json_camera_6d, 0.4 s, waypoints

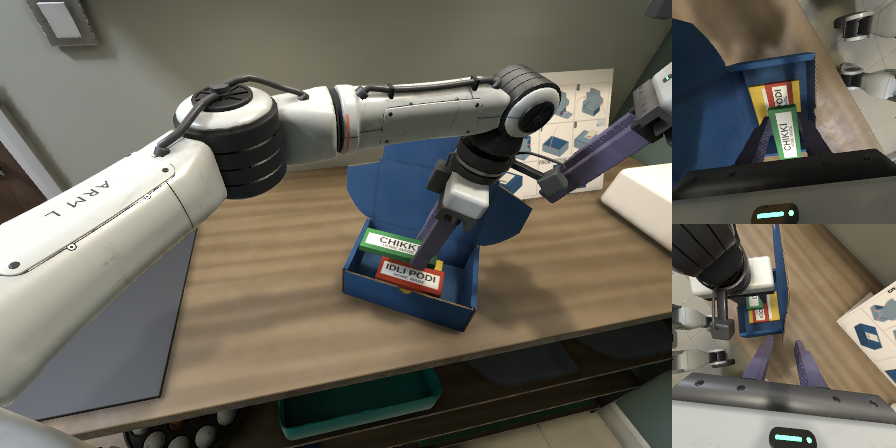R 316 -57 431, -36 54 76, 60 -50 63, 39. L 147 43 509, -20 68 70, -36 62 -70, 49. Base. Head 20 42. Camera 475, 0 -74 -67
{"right": {"position": [0.316, -0.057, 0.431], "rotation": [-0.721, -0.679, 0.142, 0.595, -0.500, 0.629], "gripper": 0.039}, "left": {"position": [0.147, 0.043, 0.509], "rotation": [0.912, 0.391, -0.123, -0.358, 0.616, -0.701], "gripper": 0.049}, "base": [0.000, 0.000, 0.000], "head": [0.351, 0.732]}

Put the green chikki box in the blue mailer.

{"right": {"position": [0.316, -0.057, 0.431], "rotation": [-0.720, -0.679, 0.142, 0.595, -0.500, 0.629], "gripper": 0.039}, "left": {"position": [0.172, 0.048, 0.504], "rotation": [0.910, 0.396, -0.124, -0.365, 0.621, -0.694], "gripper": 0.047}, "base": [0.000, 0.000, 0.000], "head": [0.350, 0.732]}
